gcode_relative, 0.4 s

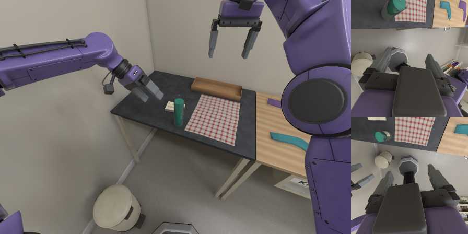R 573 -128 456, 0 0 -100, 0 -100 0, 94. L 534 125 302, 2 -60 -80, -49 -70 52, 94. Base. Head 4 46. Camera 130 6 616, 69 5 -72, 7 -100 0

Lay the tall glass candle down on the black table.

T2 G91 G1 X14.2 Y-47.2 Z-19.0 A-16.5 B-18.3 C2.4 S94.0
